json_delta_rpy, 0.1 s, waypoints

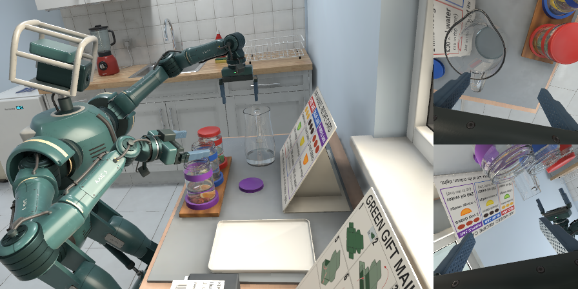R 428 -76 254, 64 72 -26, -68 69 25, 104. L 529 321 256, 0 0 -100, -100 -1 0, 110. Base. Camera 670 -970 637, -18 90 -39, 98 14 -12

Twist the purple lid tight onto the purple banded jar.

{"right": {"position": {"x": -0.1, "y": 0.1, "z": 0.1}}, "left": {"position": {"x": 0.3, "y": -0.3, "z": -0.2}, "rotation": {"roll": 0.1, "pitch": 0.0, "yaw": 0.0}}, "base": {"forward": 0.0, "left": 0.1, "turn_left": 0.0}}
